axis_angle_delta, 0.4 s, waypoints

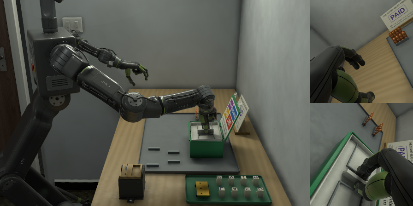R 587 -354 86, 15 -8 -99, 45 89 -1, 4, tips 16 38 123, 23 57 125, 6 57 124, -10 43 56, -22 42 51. L 480 176 176, 39 -14 -91, -86 30 -42, 58, tips 15 -10 124, 24 -83 125, 6 -83 125, -10 -40 66, -21 -39 60. Base. Camera -183 -1641 778, 36 86 -35, 92 -39 -2

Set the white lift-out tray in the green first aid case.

right position: -0.1 0.0 -1.1; gripper: 0.0; thumb: 0.1 0.8 -0.3; index: -0.1 -0.5 -0.2; middle: 0.0 -0.4 -0.2; ring: -0.1 0.0 0.0; little: 0.0 0.0 0.0
left position: 0.0 0.0 0.0; thumb: 0.0 0.1 0.0; index: 0.0 0.0 0.0; middle: 0.0 0.0 0.0; ring: 0.0 0.0 0.0; little: 0.0 0.0 -0.1
